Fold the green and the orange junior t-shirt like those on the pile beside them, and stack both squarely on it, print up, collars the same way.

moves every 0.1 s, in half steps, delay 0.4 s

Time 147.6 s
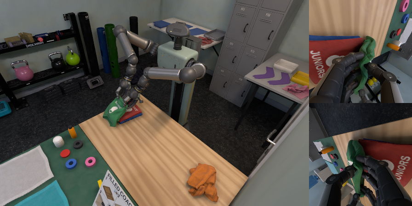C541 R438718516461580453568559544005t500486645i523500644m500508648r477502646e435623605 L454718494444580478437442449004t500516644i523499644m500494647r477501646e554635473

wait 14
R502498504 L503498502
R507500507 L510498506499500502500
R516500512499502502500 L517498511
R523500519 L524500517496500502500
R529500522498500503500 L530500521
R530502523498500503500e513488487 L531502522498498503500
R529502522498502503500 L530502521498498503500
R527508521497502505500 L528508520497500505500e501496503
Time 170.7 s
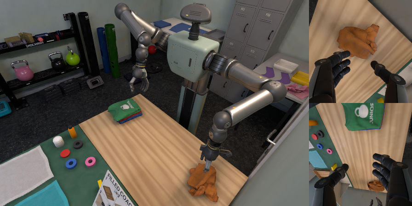C541 R477671482488595472580526554060t500461645i523539647m500538647r477538647e450575562 L577710368501600492471493405050t500535644i523467646m500467646r477467646e637614409

L517514484499494497500e487506494
L509504494e490502496
Le492498498
hold
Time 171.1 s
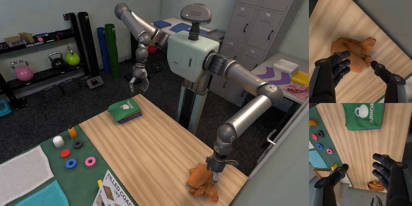C541 R477671482488595472580526554060t500461645i523539647m500538647r477538647e450575562 L584718360507600493478494403050t500535644i523467646m500467646r477467646e633617407

hold
L502500497499506497500t500502500i500498500m500497500r500498500
L504500490499512494500t500504500i500497500m500496500r500496500
L502502485496520491500i500497500
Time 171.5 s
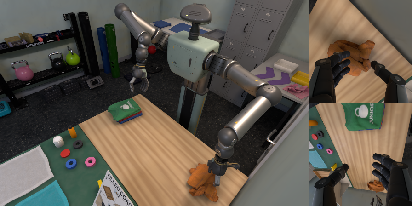C541 R477671482488595472580526554060t500461645i523539647m500538647r477538647e450575562 L586719358507600493479495402050t500535644i523467646m500467646r477467646e633617407

L504506482495526490500e475506491
L507512481495526490500e481514493
L507516481497526489500e475514491
L506518483497528489500e475518491
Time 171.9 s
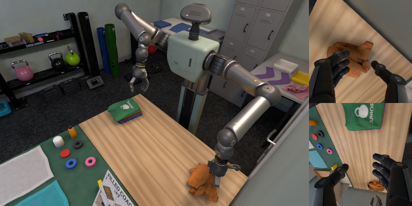C541 R477671482488595472580526554060t500461645i523539647m500538647r477538647e450575562 L586719356510599491470495405055t500537644i523464646m500464646r477464646e630617406

L506522483495528490500e483520494
L508526486495526490500e484518495
L509528489496526488500e484518495
L511532490496526488500e484524495
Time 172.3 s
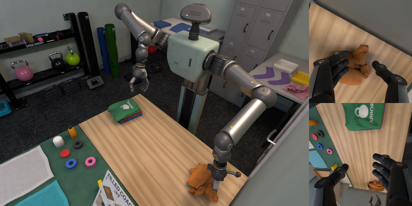C541 R477670482488595472580526554060t500461645i523539647m500538647r477538647e450575562 L588723351516598486451496413057t500538644i523464646m500463646r477463646e626620404

L510536492496526491500e489528495
Re498504499 L510542492499516494500e489534498
L509546494
L507542497
